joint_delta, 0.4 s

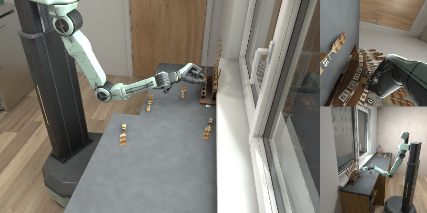R joints -24 16 100 60 -51 -112, 633 414 871, 78 50 -37, -38 85 35, 2, tips 20 41 148, 22 70 150, 9 54 76, -13 52 67. Torso joints 484. Base. Camera 1212 -868 1643, -46 68 -57, 83 56 1

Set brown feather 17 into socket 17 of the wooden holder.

R499494488520512473498t504511497i502489497m500500500r500500500 B500500500
